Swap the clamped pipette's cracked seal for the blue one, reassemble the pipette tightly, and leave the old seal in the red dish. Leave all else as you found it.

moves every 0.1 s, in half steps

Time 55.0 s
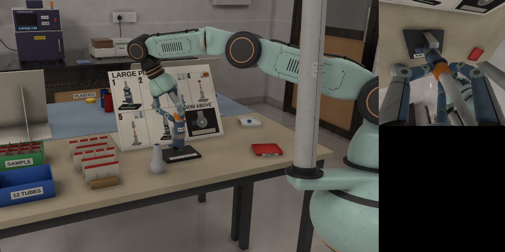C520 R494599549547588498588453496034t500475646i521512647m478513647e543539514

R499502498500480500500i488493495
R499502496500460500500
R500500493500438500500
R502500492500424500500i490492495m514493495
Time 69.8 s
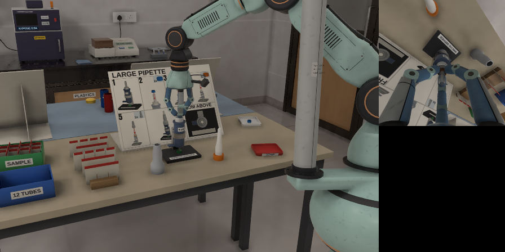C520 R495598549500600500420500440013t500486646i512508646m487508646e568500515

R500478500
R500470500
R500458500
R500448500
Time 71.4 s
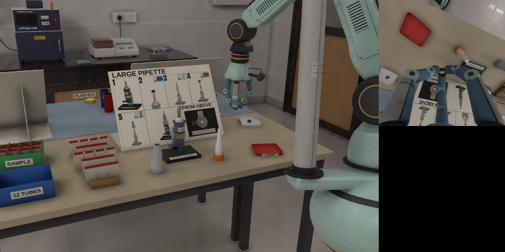C520 R547594556499600500402499479013t500486646i512508646m487508646e601479510

R594572512502518499500
R586582510
R578586509
R560574508
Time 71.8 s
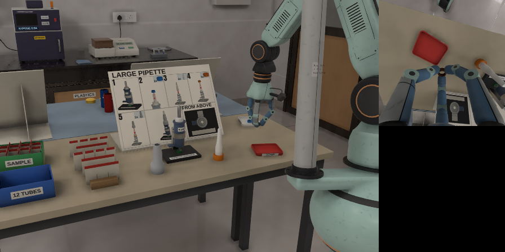C520 R567611558499600500401499487013t500486646i512508646m487507646e603481516

R543556507
R526532502
hold
R502502499
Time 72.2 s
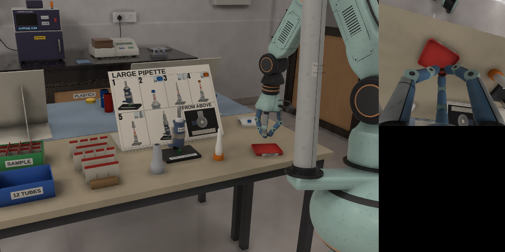C520 R573619559499600500401499487013t500486646i512508646m487507646e603484520

hold
hold
R504518502499502498500
R508538504
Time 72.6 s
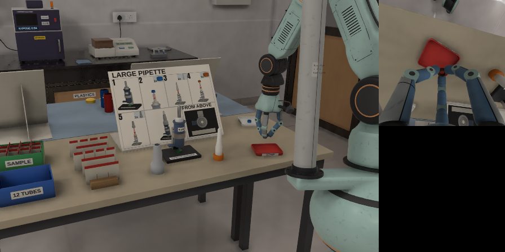C520 R573621559500600500401500488013t500486646i512508646m487507646e602485522

R512548507
R513548506
R508538502
R503524501500500500500
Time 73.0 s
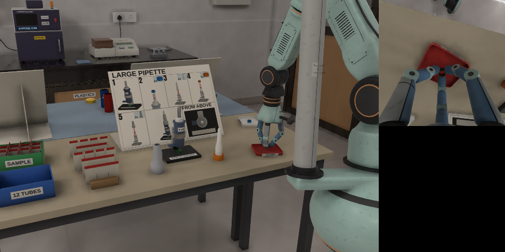C520 R576631560500600500401500488013t500486646i512508646m487507646e600490528

R500518500
R500516500i490493494m510496495
R500510500
hold
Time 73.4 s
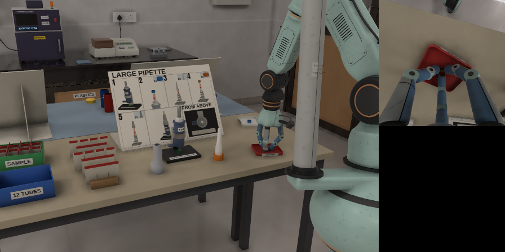C520 R576633560500600500401500488012t500487646i512507646m487508646e599492530

R500504500
hold
Rt500505498i492495496m507497497
Rt500502499i497498499m502499499
Rt500499500i501501500m499501500
Rt500497500i503502500m497502500
Rt500495500i505503500m496503500
Rt500491501i507504501m493504501
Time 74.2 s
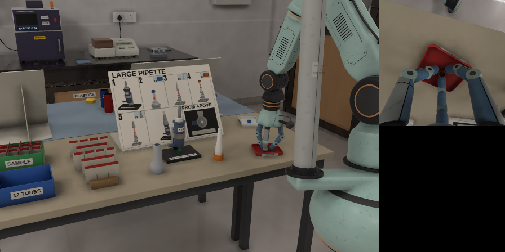C520 R576634560500600500401500488018t500484645i515509645m485509645e599492530

Rt500490501i508504501m493504501
Rt500490501i508504501m493504501
R500500500t500491501i509504501m492504501
R502484499t500492501i508504501m493504501
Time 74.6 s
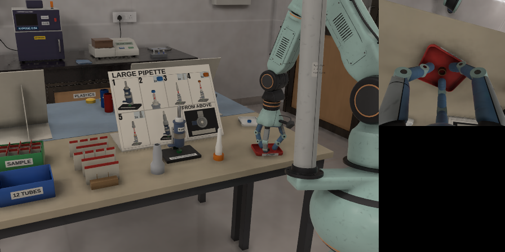C520 R576633560500600500401500488038t500473646i523513646m477513646e599492530

R501462502i504502501m496502501
R500448507t500504499i495497499m505497499
R499444517t500505500i496498500m503498500
R499452546
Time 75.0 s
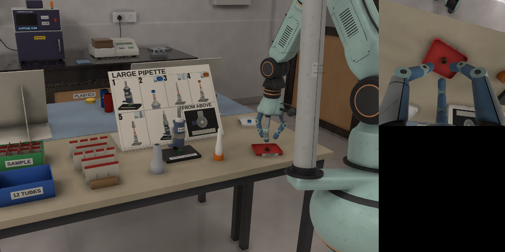C520 R576622563500600500401500488035t500474646i522512646m478513646e602486524

R499466575t500502500i497499499m504498499
R499472601t500499500i500501500m501500500
R499474618t500500501i500500501
R497480622500502500500m498501501
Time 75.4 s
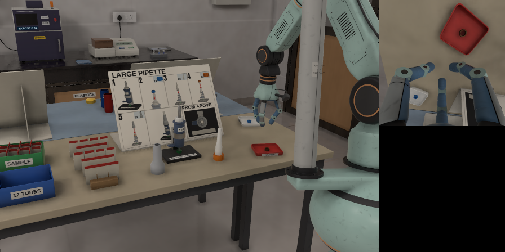C520 R575616586500600499401500488034t500474647i521513647m479512646e603490530

R496486625502506499500t500501500
R496494625502512499500
R494502626503516501500
R495508623503518501500
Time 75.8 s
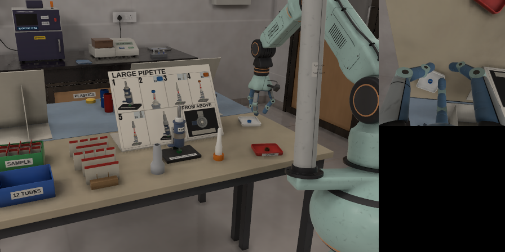C520 R574615613500600499400500497034t500475647i521512647m478513647e602504543

R492512615503518501500
R493518595503516501500
R495522568503512501500
R498526540
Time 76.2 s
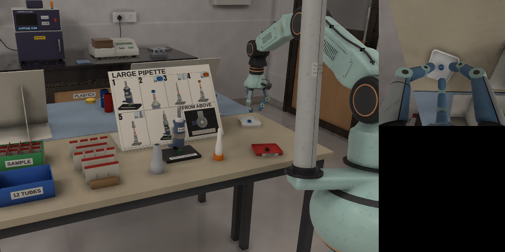C520 R573619632500600499400500508034t500475647i521512647m478513647e599523554

R498530523
R499522513
R501510504500500500500
hold
